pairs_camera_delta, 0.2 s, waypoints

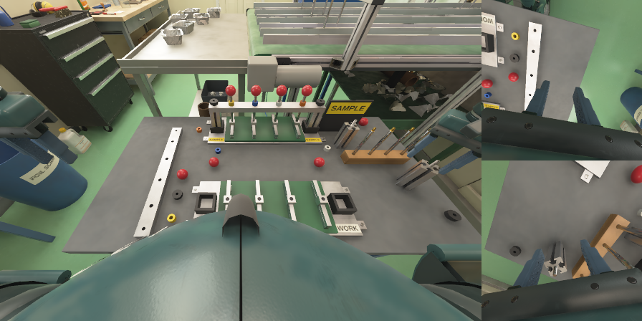R 495 1 423, -6 65 76, -66 -60 45, 62. L -370 -7 321, 0 62 78, -100 0 0, 41. Base. Head 0 52. Camera 478, 0 -62 -78

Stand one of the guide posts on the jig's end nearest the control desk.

R: position x=+45 y=-16 z=+0 rotation rx=+1.8 ry=-2.3 rz=-7.0 | L: position x=+0 y=-1 z=+0 rotation rx=-0.3 ry=+0.2 rz=-0.1 | base forward=+0 left=+0 turn_left=+0.0 | head pan=+0.0 tilt=-0.3
